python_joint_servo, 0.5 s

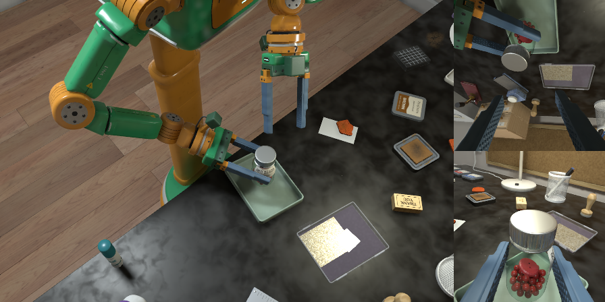R joints 165 122 130 115 -86 -30 -59, 341 -130 86, 85 43 -30, 45 -89 0, 51. L joints 90 12 -95 123 -131 72 -83, 342 -92 209, 45 -44 -78, 43 87 -25, 65. Torso joints 855. Camera 567 -512 843, -36 40 -85, 74 67 0
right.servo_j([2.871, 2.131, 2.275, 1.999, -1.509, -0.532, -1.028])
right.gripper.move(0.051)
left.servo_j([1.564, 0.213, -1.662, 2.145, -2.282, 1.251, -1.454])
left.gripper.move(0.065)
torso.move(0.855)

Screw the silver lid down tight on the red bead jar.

right.servo_j([2.871, 2.121, 2.273, 1.977, -1.549, -0.540, -0.975])
right.gripper.move(0.039)
left.servo_j([1.548, 0.233, -1.675, 2.185, -2.361, 1.249, -1.417])
